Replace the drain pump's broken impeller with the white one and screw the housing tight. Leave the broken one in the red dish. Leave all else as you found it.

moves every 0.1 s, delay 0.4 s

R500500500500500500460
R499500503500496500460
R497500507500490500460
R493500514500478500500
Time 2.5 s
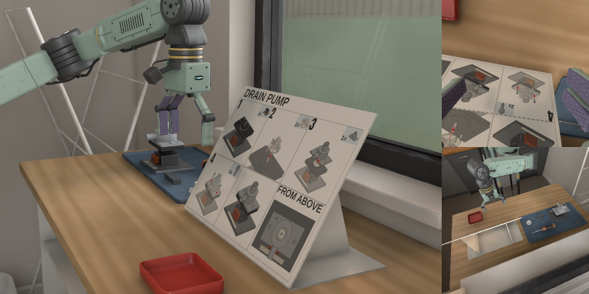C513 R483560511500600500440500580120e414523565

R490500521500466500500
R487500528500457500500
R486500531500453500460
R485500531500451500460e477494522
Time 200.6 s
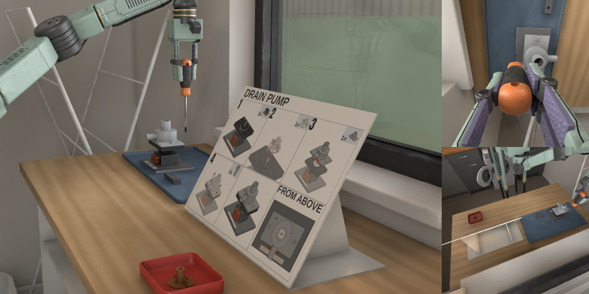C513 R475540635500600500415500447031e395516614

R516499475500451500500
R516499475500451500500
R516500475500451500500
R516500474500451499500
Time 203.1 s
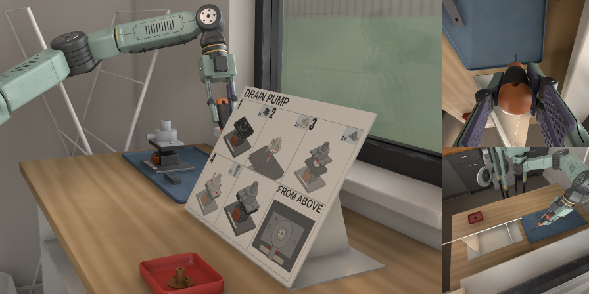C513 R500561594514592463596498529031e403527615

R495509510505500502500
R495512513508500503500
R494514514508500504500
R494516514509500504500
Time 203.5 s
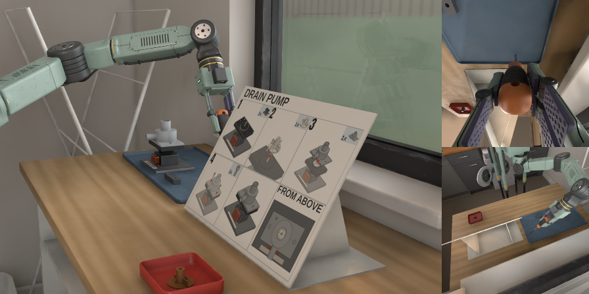C513 R500569594520587455591500542031e399532619

R494518514510500504500
R494520514510500505500
R495521513510500505500
R495523512510501505500
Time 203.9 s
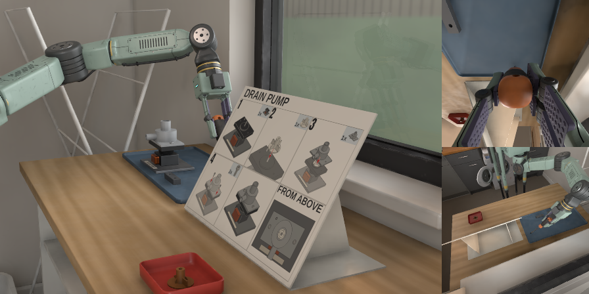C513 R498572598519590460591500542031e398531620

R495523510510501505500
R496523508510500505500
R497523507510500504500
R498522506509500504500
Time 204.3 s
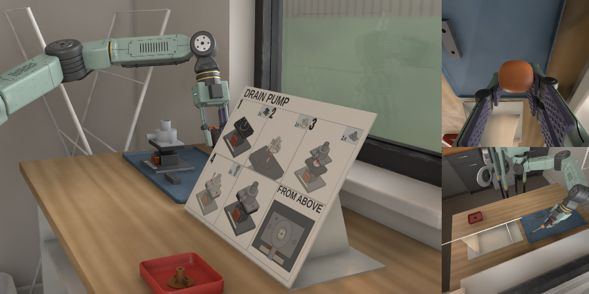C513 R495580605513595473591500542031e397530619

R498520505509500504500
R499518503508500504500
R500515502507500503500
R500513501507500502500
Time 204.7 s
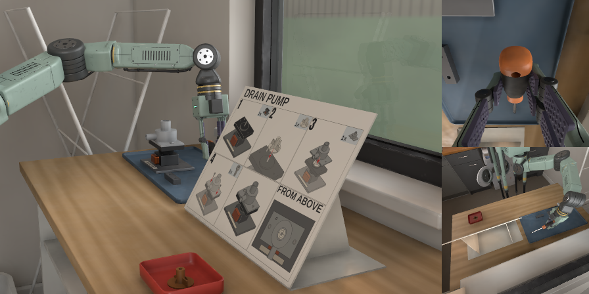C513 R494589608507598484591500542031e399530618

R500509501505499502500
hold
hold
hold
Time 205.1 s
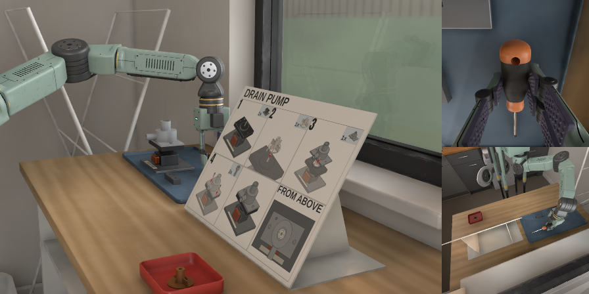C513 R493597610502600495591500541031e402530617

R500501500501500500524
hold
hold
hold
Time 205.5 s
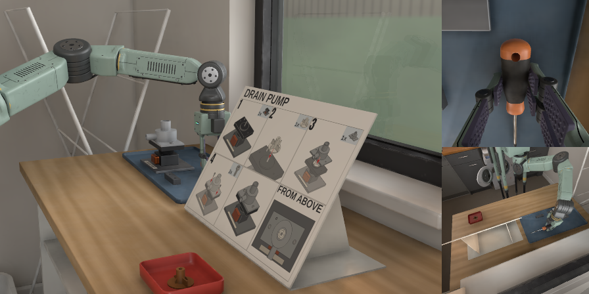C513 R493599610500600499591500541031e403530616

R500500500
hold
R500498500
R500493500
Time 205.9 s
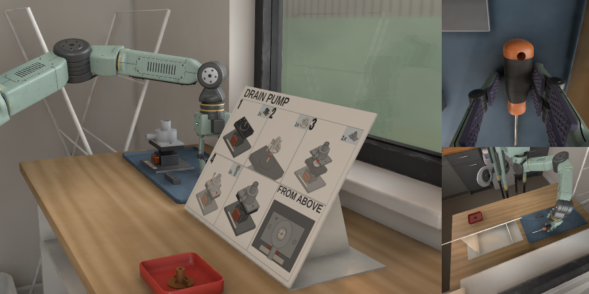C513 R493600610500600499591500541047e403530616

R500485500
R500475500e499493498
R497468499e497496501
R492466497e493496503
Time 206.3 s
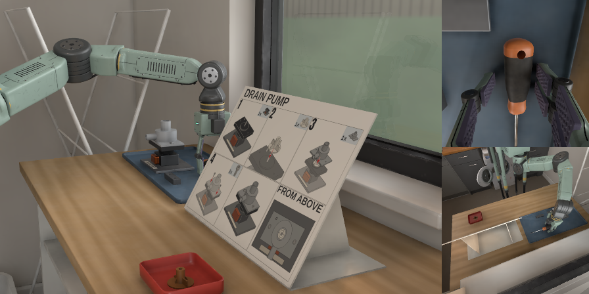C513 R493599610500600500591500541055e403530616

R485466493e488497506
R477463490e481491506
R471463487e477485505
R467462485e475489507
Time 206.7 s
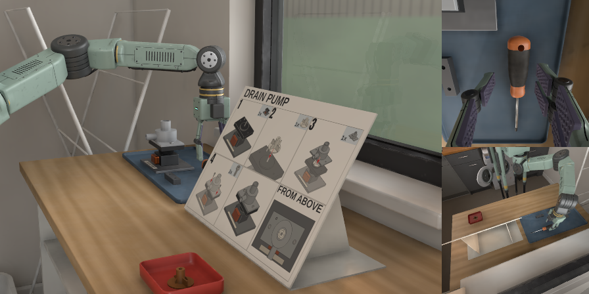C513 R492588610500600500591500541055e402527616

R466463485e476491507
R467465486e477487503
R473471488e481486500
R481480491
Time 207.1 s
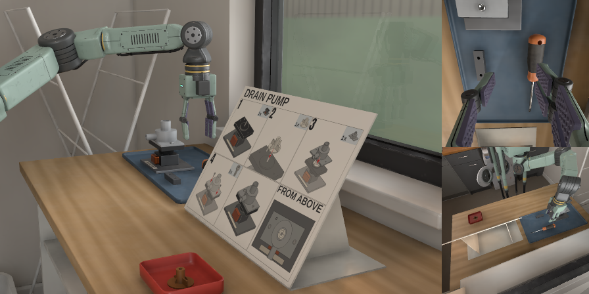C513 R482573605501600500591499541055e394524618

R490490495
R496496498
hold
R500500500
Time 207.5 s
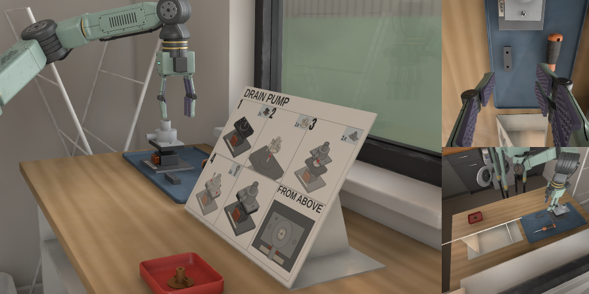C513 R470559600501600500591499541055e384518620

hold
hold
hold
hold
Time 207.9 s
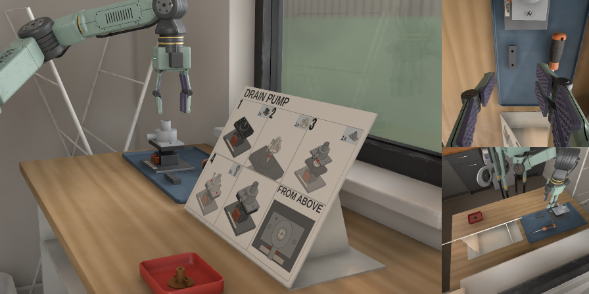C513 R468557599500600500591500541055e382517619

hold
hold
hold
hold
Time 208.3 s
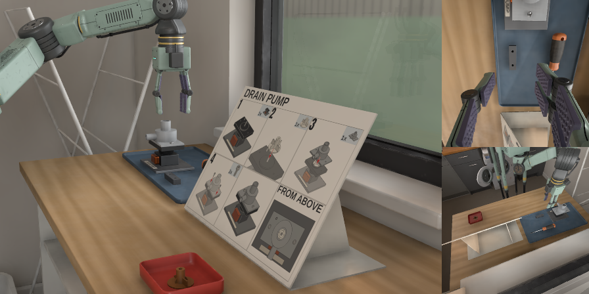C513 R468557599500600500591500541055e382517619

hold
hold
hold
hold
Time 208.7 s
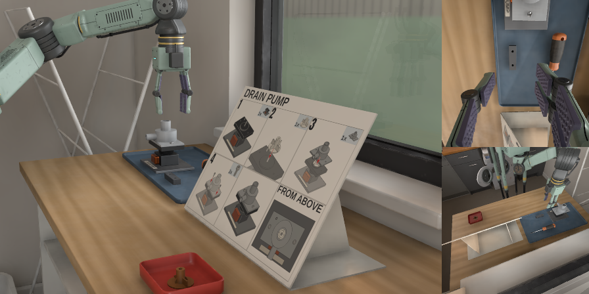C513 R468557599500600500591500541055e382517619

done
